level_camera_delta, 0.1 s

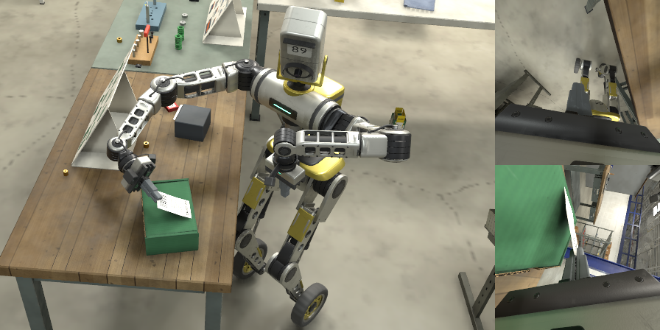R -185 1207 1254, 66 29 -69, 49 -87 10, 0. L 192 1147 1243, 12 98 13, -71 -1 70, 0. Base. Camera 2199, 5 65 76, 100 -7 0

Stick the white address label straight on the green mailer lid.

R495514499500500500499 L500500500 B500500500
